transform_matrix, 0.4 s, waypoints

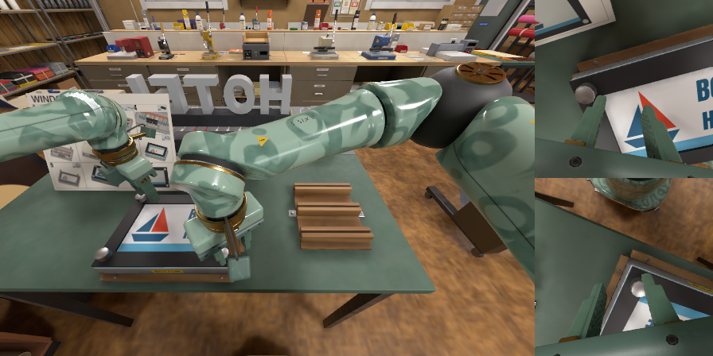R 332 67 109, 0 2 -100, -58 82 2, 42. L 482 310 102, 0 1 -100, -49 -87 -1, 42. Base. Head 0 44. Camera 180 1 452, 72 0 -70, 0 -100 0
right matrix: -0.816 -0.578 -0.003 0.332 -0.578 0.816 0.016 0.067 -0.006 0.015 -1.000 0.109; gripper: 0.042
left matrix: 0.874 -0.487 0.003 0.482 -0.487 -0.873 0.009 0.310 -0.002 -0.010 -1.000 0.102; gripper: 0.042
base: 0.000 0.000 0.000
head: 0.001 0.768

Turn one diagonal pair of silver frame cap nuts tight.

right matrix: -0.639 -0.769 -0.001 0.329 -0.769 0.639 0.003 0.091 -0.002 0.002 -1.000 0.092
left matrix: 0.903 0.430 0.001 0.491 0.430 -0.903 0.002 0.336 0.002 -0.002 -1.000 0.100
